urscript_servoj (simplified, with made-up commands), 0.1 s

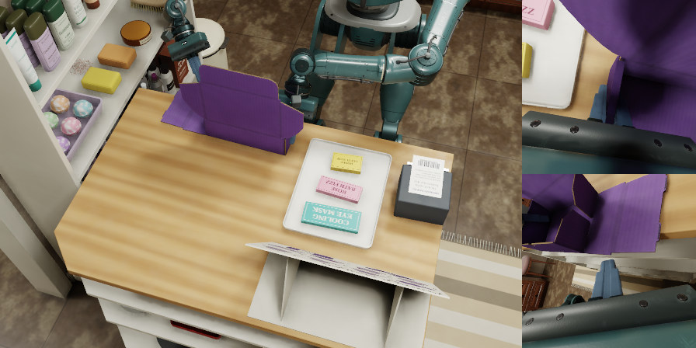R joints 74 104 -102 109 -32 32 -53, 382 -416 845, 59 54 -60, 35 -84 -41, 0. L joints 74 -4 -83 76 -137 86 76, 530 -105 848, 50 -2 -87, -4 -100 0, 9. Torso joints 324. Base. Camera 1457 164 2051, -54 -21 -82, -30 95 -4
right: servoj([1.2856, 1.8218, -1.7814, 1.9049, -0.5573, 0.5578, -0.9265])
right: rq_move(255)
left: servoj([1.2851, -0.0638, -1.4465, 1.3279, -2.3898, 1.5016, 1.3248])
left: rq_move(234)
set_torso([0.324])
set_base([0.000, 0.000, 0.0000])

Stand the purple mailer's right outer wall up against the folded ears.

right: servoj([1.2847, 1.8236, -1.7806, 1.9069, -0.5580, 0.5582, -0.9261])
left: servoj([1.2800, -0.0604, -1.4575, 1.3349, -2.4051, 1.4916, 1.3310])
left: rq_move(255)
set_base([0.000, 0.000, -0.0001])
